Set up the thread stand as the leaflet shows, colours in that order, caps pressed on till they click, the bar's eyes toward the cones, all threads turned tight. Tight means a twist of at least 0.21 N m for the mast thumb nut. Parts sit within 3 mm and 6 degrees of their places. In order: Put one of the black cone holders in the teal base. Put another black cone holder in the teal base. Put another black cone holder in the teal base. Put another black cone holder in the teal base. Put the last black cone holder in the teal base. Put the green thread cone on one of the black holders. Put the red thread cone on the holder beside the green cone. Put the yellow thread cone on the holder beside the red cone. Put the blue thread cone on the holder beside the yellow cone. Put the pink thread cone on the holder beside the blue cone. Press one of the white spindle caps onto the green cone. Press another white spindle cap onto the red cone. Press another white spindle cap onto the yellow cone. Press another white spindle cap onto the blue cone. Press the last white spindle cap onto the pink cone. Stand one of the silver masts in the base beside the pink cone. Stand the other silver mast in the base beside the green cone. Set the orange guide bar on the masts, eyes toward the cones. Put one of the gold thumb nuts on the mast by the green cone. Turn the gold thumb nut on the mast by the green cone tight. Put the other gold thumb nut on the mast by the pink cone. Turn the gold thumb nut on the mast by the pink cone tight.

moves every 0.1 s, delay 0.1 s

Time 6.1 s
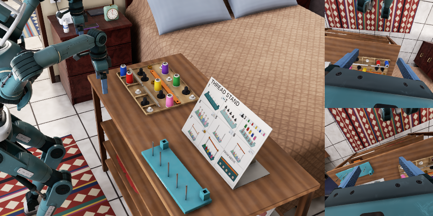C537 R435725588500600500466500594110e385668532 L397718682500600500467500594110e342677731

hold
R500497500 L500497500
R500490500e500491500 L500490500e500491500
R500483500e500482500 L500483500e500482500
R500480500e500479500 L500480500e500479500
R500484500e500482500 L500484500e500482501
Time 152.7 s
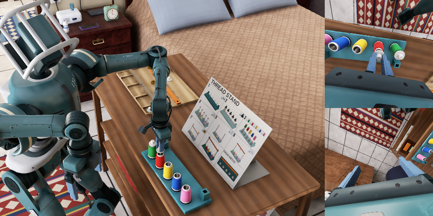C537 R443716445500600500542500591110e368659441 L495776546500600501461499592015e492710621

L500506500
L500506500
L500505500
L500505500
L500506501
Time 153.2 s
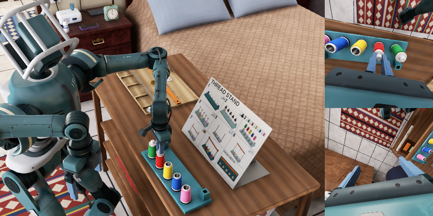C537 R443716445500600500542500591110e368659441 L495779546500600500461500592015e492711620

L500506501
L500506501500500500500
L500507501
L500509501
L500512501
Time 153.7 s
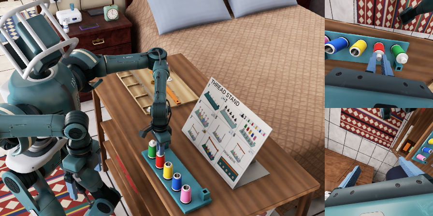C537 R443716445500600500542500591110e368659441 L495780546501600500461500592015e492712620

L500513501
L501501500500500500500
hold
hold
hold
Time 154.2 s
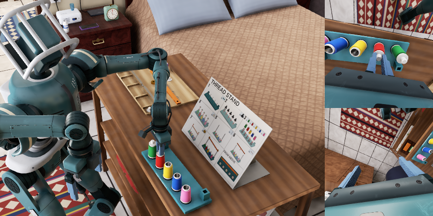C537 R443716445500600500542500591110e368659441 L495780546500600500461500592015e492712621

hold
hold
L500500500
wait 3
L500500500500500500513
hold
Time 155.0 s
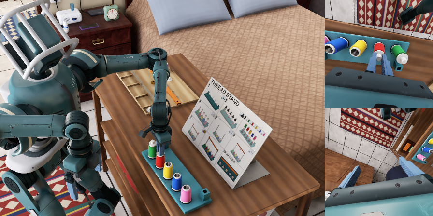C537 R443716445500600500542500591110e368659441 L495780546501600500461500592020e492712621

hold
hold
hold
L500494501
L500485502501500501494
L499479509501498501500
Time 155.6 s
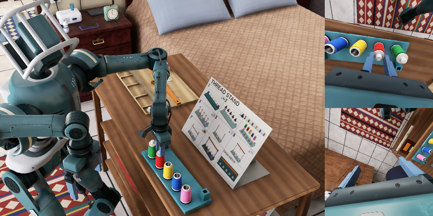C537 R443716445500600500542500591110e368659441 L495778546500600500461500592028e492711621

L498478517500494500500
L496486529500489500500
L495497540500484500500
L494504547500481500500
L493507550500480500500
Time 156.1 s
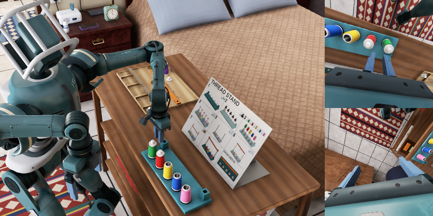C537 R443716445500600500542500591110e368659441 L493772561500600500444500583022e485710639

L493508551500480500500
L493509552500481500500
L493508552501481500500
L493508551501480501500
L493508551501480501500
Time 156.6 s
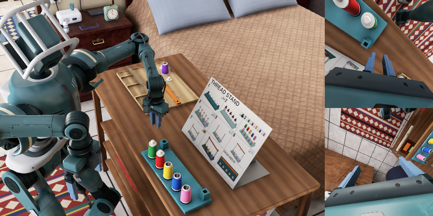C537 R443716445500600500542500591110e368659441 L490776590500600500417500556022e463712663

L493508551501481500500
L493508551500481500500
Re499500500 L493508551500480500500e449503521
L493508552501480500500e450505516
L494507551501480500500
